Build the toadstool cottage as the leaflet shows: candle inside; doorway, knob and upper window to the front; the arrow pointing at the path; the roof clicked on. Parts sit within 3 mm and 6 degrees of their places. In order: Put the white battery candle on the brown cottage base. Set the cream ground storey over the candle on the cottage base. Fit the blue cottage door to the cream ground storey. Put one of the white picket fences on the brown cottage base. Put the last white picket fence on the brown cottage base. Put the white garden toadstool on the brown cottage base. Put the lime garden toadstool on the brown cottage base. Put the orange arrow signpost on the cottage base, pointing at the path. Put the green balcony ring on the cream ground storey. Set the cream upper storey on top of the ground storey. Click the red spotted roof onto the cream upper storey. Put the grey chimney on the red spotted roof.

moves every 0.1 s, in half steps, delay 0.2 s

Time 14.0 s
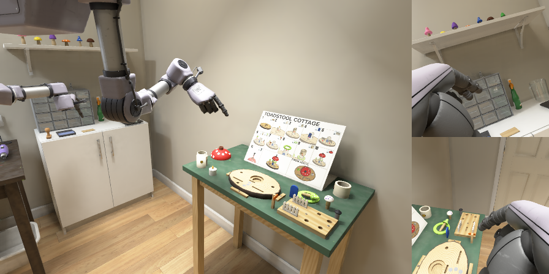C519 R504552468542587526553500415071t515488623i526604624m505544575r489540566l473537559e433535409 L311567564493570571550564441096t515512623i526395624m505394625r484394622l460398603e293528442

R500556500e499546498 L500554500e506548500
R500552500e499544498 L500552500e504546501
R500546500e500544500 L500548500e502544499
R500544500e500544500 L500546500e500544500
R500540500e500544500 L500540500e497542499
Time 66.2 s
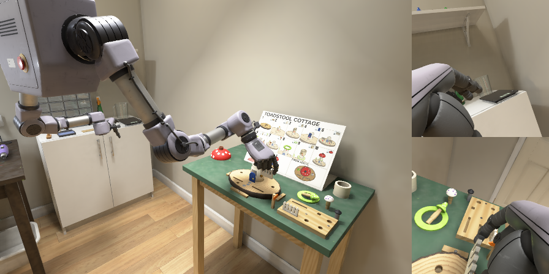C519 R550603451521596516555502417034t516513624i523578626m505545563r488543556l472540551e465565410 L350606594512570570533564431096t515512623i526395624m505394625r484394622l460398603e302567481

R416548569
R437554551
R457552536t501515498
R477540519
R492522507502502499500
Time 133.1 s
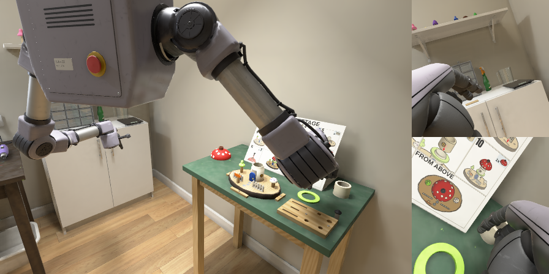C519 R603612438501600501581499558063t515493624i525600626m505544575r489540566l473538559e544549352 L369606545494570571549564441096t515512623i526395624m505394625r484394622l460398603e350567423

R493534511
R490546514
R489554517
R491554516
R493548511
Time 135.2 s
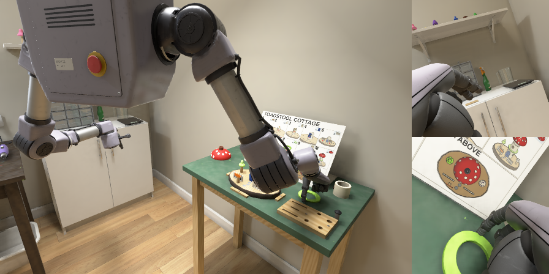C519 R601630443501600501581499558052t514501624i525593625m505544572r489540564l473538557e533561365 L369606545494570571549564441096t515512623i526395624m505394625r484394622l460398603e350567423

R497496497i499483500m500500497l500500498
R499488498m500500497r500500497l500500498
R500478500t502517500m500500497r500500497l500500498
R500474500
R500474500m500500497r500501497l500501498
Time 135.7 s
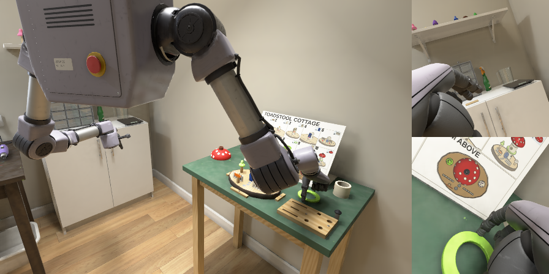C519 R601628442501600501582499558053t514501624i525592625m505544568r489540560l473538554e534560363 L369606545494570571549564441096t515512623i526395624m505394625r484394622l460398603e350567423

R502480499
R500488500m500500497l500501498
R500496500m500501498r500501499
hold
Rm500501499r500502499l500501499
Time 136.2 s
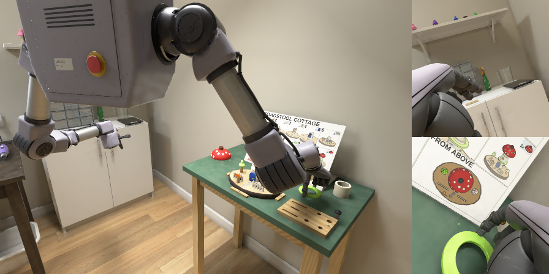C519 R601624442501600501582499558053t514501624i525592625m505545563r488542556l473539551e535559361 L369606545494570571549564441096t515512623i526395624m505394625r484394622l460398603e350567423

hold
R494494502
R487484506
R472468516500498500500
R451452530500496500500
R428438542500494500500
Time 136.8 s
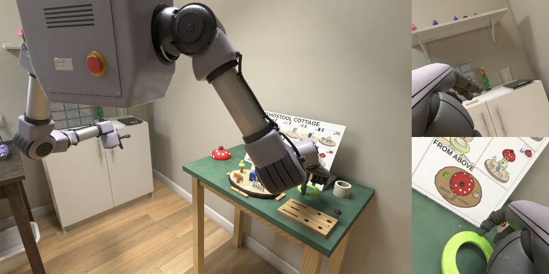C519 R598620443501600501581499558053t514501624i525592625m505545563r488543556l472540551e535558360 L369606545494570571549564441096t515512623i526395624m505394625r484394622l460398603e350567423

R410434550498494501500
R397440557498492501500
R389448564499492503500
R387462565499492503500
R389480564498492501500
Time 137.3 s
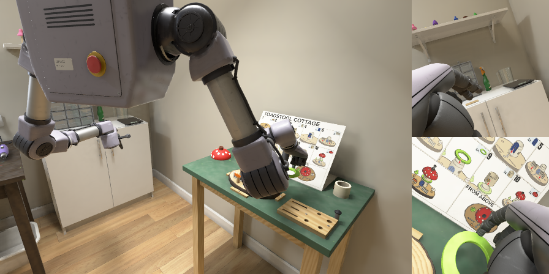C519 R576605457501600500578499563053t514501624i525592625m505545563r488543556l472540551e523566366 L369606545494570571549564441096t515512623i526395624m505394625r484394622l460398603e350567423

R403498555500494500500
R426510543500494500500
R456516526
R477516514
R491512505
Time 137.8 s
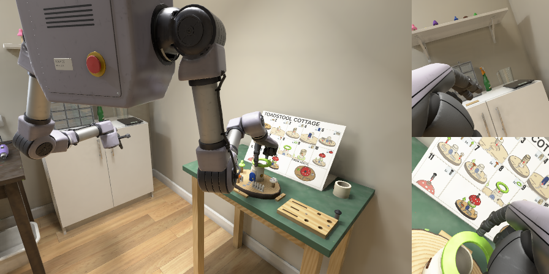C519 R554604469501600500574499567053t514501624i525592625m505545563r488543555l472540551e499574382 L369606545494570571549564441096t515512623i526395624m505394625r484394622l460398603e350567423

R498504501501500502500
hold
R500500500
hold
R500502500
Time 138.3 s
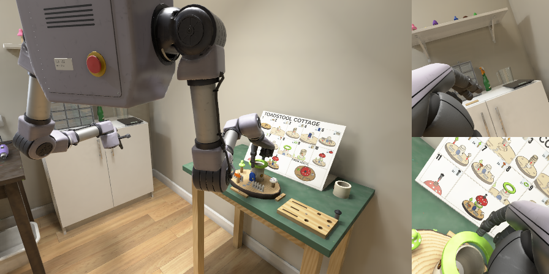C519 R553606470500600500574500567053t514501624i525592625m505545563r488543555l472540551e498574383 L369606545494570571549564441096t515512623i526395624m505394625r484394622l460398603e350567423

R502504499
R502508499497500499500
R500514500
R498516501
R500518500
R502514499
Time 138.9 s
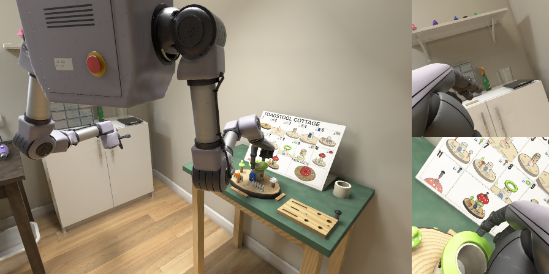C519 R553608470501600499574500567052t514501624i525592625m505545563r488543555l472540551e497574383 L369606545494570571549564441096t515512623i526395624m505394625r484394622l460398603e350567423

R500514500t500509499i499491500l500501500
Rt500510499
R497514497t501511499
hold
hold
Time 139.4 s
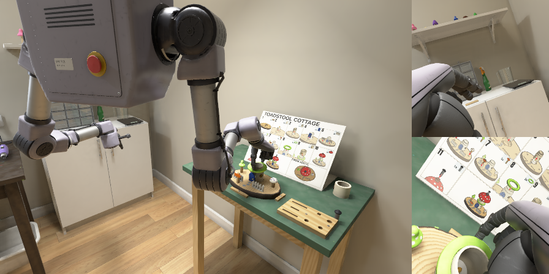C519 R554609470500600499574500567042t514508623i524584626m505545563r488543555l472541551e498574383 L369606545494570571549564441096t515512623i526395624m505394625r484394622l460398603e350567423

R499510496
R499506496
R499500496
R497494497
R499488496
R499482498
R500484500
R501490502
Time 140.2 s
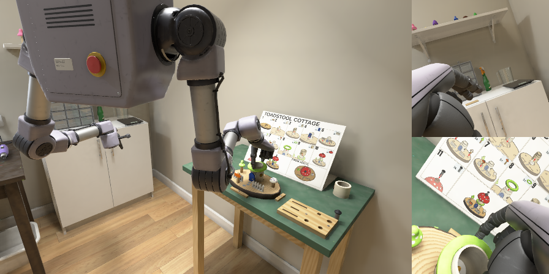C519 R553607470501600499574500567041t515509624i524585626m505545563r488543555l472541551e498574383 L369606545494570571549564441096t515512623i526395624m505394625r484394622l460398603e350567423

R501496502
hold
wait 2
R500498500501500502500
R500498500499500504500
R503498501498500507500
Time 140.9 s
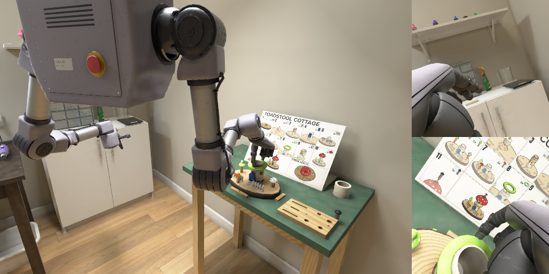C519 R553606470500600499574500567041t515509624i524585626m505545563r488543555l472541551e498574383 L369606545494570571549564441096t515512623i526395624m505394625r484394622l460398603e350567423

R505496502497500510500
R506494504496500514500
R506494504495500517500
R506494504495500517500
R505494502494500515500
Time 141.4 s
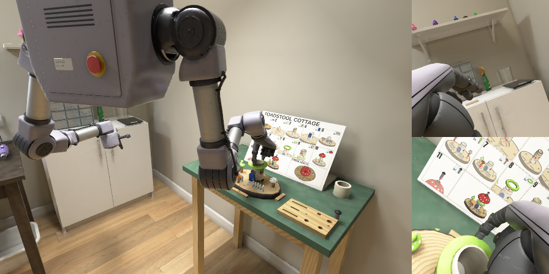C519 R554605471491600497574509567041t515509624i524585626m505545563r488543555l472541551e504573385 L369606545494570571549564441096t515512623i526395624m505394625r484394622l460398603e350567423

R505494502494500515500
R504496501496500512500
R504498501497500510500
R502498499498500507500
R500500500
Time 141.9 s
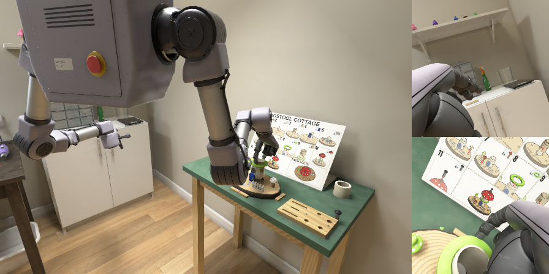C519 R555604471480598493572520566041t515509624i524585626m505545563r488543555l472541551e511571387 L369606545494570571549564441096t515512623i526395624m505394625r484394622l460398603e350567423

hold
hold
hold
R500500500499500503500
R501504502
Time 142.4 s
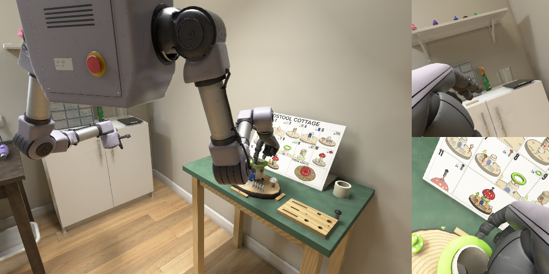C519 R555604471478597493572521566041t515509624i524585626m505545563r488543555l472541551e512571387 L369606545494570571549564441096t515512623i526395624m505394625r484394622l460398603e350567423

R503506501499500504500t503509500
R500510500499500504500
R500512500
R498516501498500501500
R497516499
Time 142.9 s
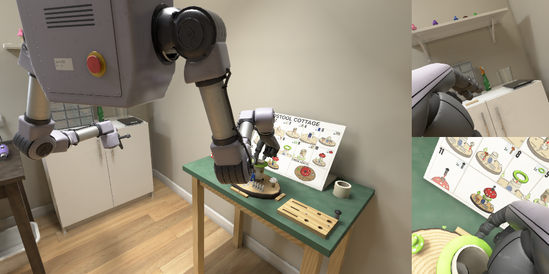C519 R555605471475597493571523566041t516509624i524585626m505545563r488543555l472541551e513571387 L369606545494570571549564441096t515512623i526395624m505394625r484394622l460398603e350567423

R499514498t499508499
R502510499
R500508500
hold
hold
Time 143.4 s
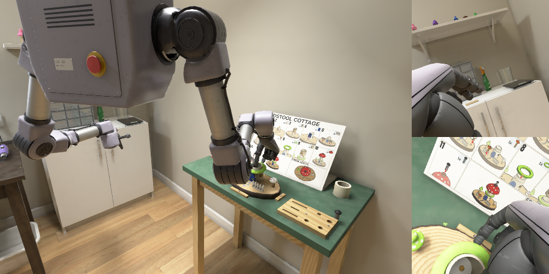C519 R555608471475597492571524566027t516519623i523576626m505545563r488543555l472541551e512571387 L369606545494570571549564441096t515512623i526395624m505394625r484394622l460398603e350567423

hold
Rt499486499i501511497m500498512r501497511l501497509
Rt500490495i501508493
R500498500t500492494i501506493
R500492500t500500499i500501500m500501502r500500502
R500486500t500505500i500495500m500500498r500500498l500500499
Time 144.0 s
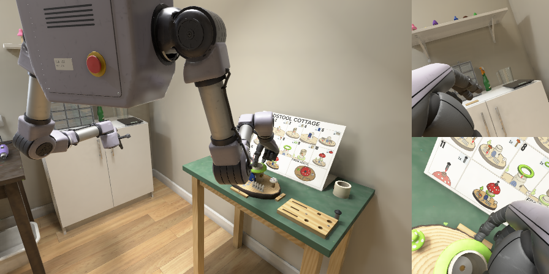C519 R555609471475597492571524566039t515510620i524583621m505543573r489540565l473537559e512571387 L369606545494570571549564441096t515512623i526395624m505394625r484394622l460398603e350567423

R500484500t500510499i499489498m500500497r500500497l500500497
R500484500t500510497i499489496m500500497r500500497
R500484500t500496497i501505498m500500502r500500502l500500501
R501486502t500494500i501506500m500500502r500500502
Rt500491500i501509500m500500503r500500503
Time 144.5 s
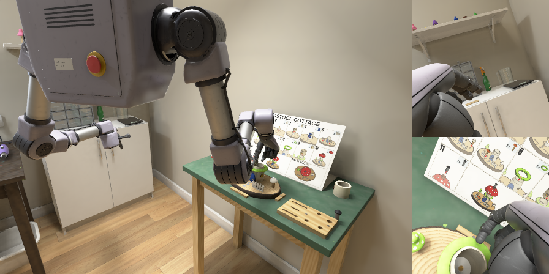C519 R555605471475597492571524566025t515519617i523574618m505544571r489540563l473538557e513571388 L369606545494570571549564441096t515512623i526395624m505394625r484394622l460398603e350567423

Rt500496500r500500501l500500501
Rt500498499
hold
hold
R502498499503500501500
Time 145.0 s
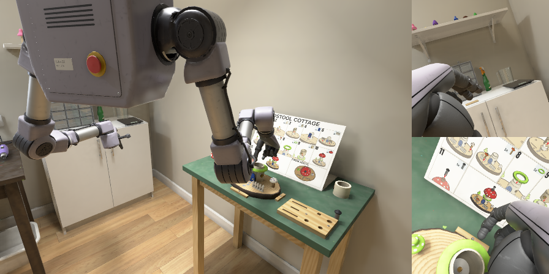C519 R555604471475597492571524566039t515510616i524584618m505543574r489540566l473537559e513571388 L369606545494570571549564441096t515512623i526395624m505394625r484394622l460398603e350567423

R501498497504500501500
R502498495507502502500
R501500496511502502500
R502498495515500506500
R502498493517500505500
R502498493517502505500
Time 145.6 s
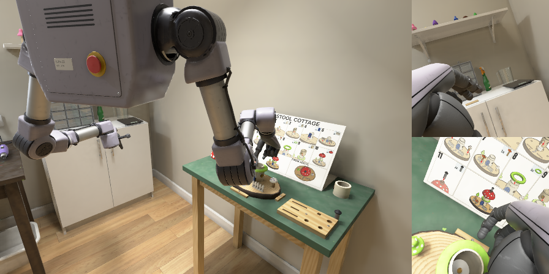C519 R555604471474597498572520567039t515510616i524584618m505543574r489540566l473537559e516570382 L369606545494570571549564441096t515512623i526395624m505394625r484394622l460398603e350567423

R501498496517502505500
R502498495519502506500
R504498494519502506500
R502500493517500505500
R501498496514500504500
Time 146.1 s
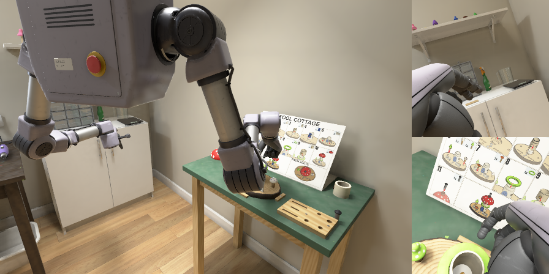C519 R556603470470594513572513569039t515510616i524584618m505543575r489540566l473537559e520568371 L369606545494570571549564441096t515512623i526395624m505394625r484394622l460398603e350567423

R501498496510500503500
R501498497505502502500
hold
hold
hold
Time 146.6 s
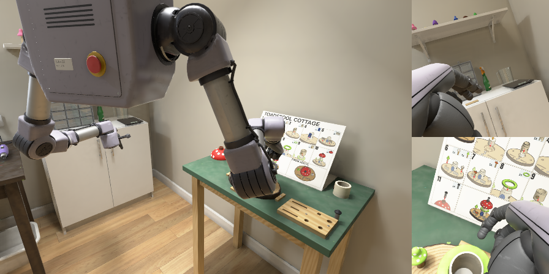C519 R556602469468592522572509569039t515510616i524584618m505543575r489540566l473537559e522567366 L369606545494570571549564441096t515512623i526395624m505394625r484394622l460398603e350567423

Rt500498502i500503503m500500504
Rt500492506i501510507m500502520
Rt500484507i501514507m500523541
Rt500483505i501515504m500555545
Rt500487501i501508501m500553530
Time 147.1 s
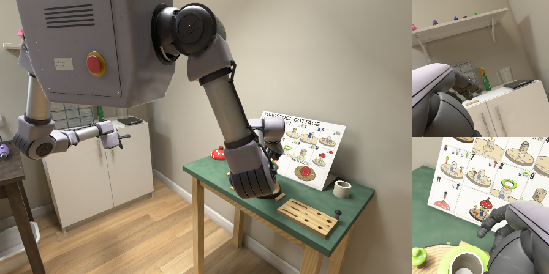C519 R556602469468592522572509569054t515501622i525594624m505546596r489540566l473537559e522567366 L369606545494570571549564441096t515512623i526395624m505394625r484394622l460398603e350567423

Rm500536509
Rt500497499i500503499m500517499
Rm500510499
Rm500506500
hold
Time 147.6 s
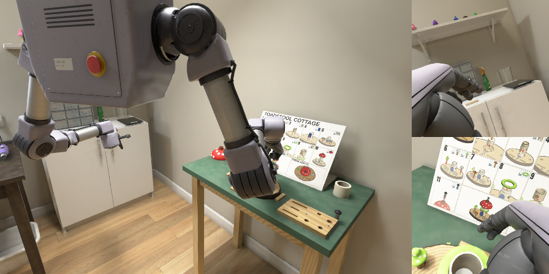C519 R556602469468592522572509569096t515488623i526604625m505604625r489540566l473537559e522567366 L369606545494570571549564441096t515512623i526395624m505394625r484394622l460398603e350567423

R499500498502500499500
R499500492504502499500
R497500484506506498500
R497502478514516497500
R495504472521528495500
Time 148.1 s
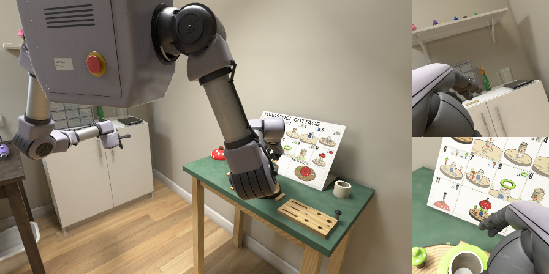C519 R555602468469592524573507568096t515488623i526606624m505606625r489540566l473537559e522566363 L369606545494570571549564441096t515512623i526395624m505394625r484394622l460398603e350567423

R491508467530538489500
R489508470535546484500
R489510474536546481500
R492510482533544480500
R491510486529538479500
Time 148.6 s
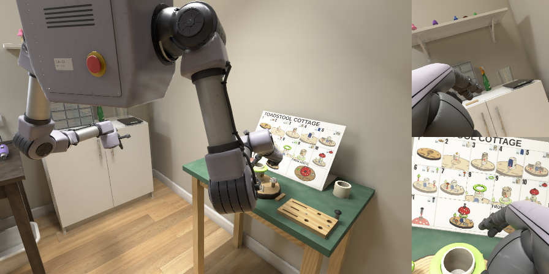C519 R555603462491585553590485540096t515488623i526606624m505606625r489540566l473537559e503568352 L369606545494570571549564441096t515512623i526395624m505394625r484394622l460398603e350567423

R490510489523534481500
R490514491521534480500
R491516493521532480500
R494522496517526481500
R497526497514520485500
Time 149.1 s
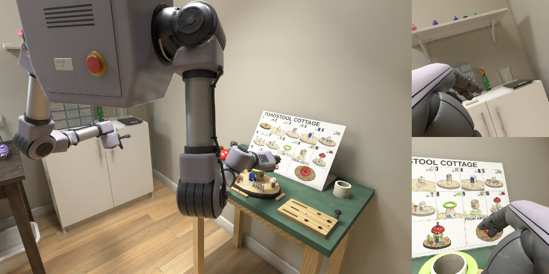C519 R554606459524571566593463506096t515488623i526606624m505606625r489540566l473537559e490569352 L369606545494570571549564441096t515512623i526395624m505394625r484394622l460398603e350567423

R502526499509514490500
R503524503
R503518503
R503512501500500500500
hold
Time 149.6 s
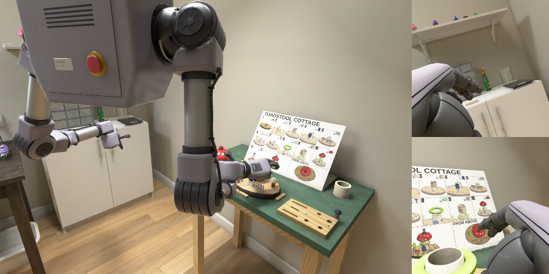C519 R554611459536564567590456493096t515488623i526606624m505606625r489540566l473537559e490570355 L369606545494570571549564441096t515512623i526395624m505394625r484394622l460398603e350567423

R501502502
hold
hold
R503500501
R506500504
R508500506
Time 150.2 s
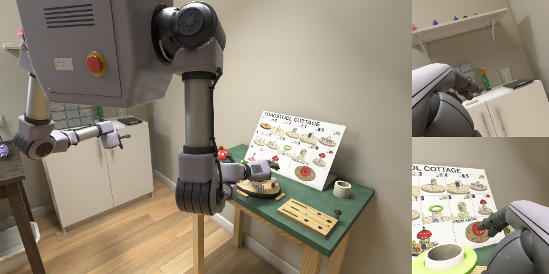C519 R554612459536564567590456493096t515488623i526606624m505606625r489540566l473537559e490570356 L369606545494570571549564441096t515512623i526395624m505394625r484394622l460398603e350567423

R509498507
R508500506
R506500504
R505500502
hold
